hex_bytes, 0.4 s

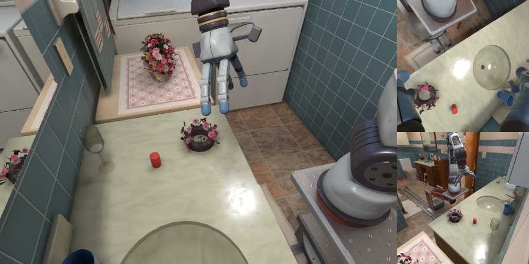R 58 304 422, 21 91 -37, -35 -28 -89, 126, tips 18 -95 132, 18 95 133, -18 95 133, -18 -95 133. Base. Camera 612, -2 69 72, 100 3 0

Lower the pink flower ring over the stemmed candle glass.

5B850E88B5119E5C5A000800800800800800800800800800800800800800800800
